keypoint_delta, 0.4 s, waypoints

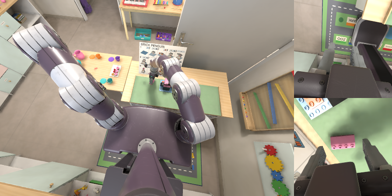R 61 825 517, 0 100 -1, -45 -1 -89, 81. L -334 690 293, 0 100 0, 99 0 -17, 36. Base. Camera 898, 0 93 36, 100 0 0

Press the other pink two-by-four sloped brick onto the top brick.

R499505501502500499499501501 L500500500 B500500500
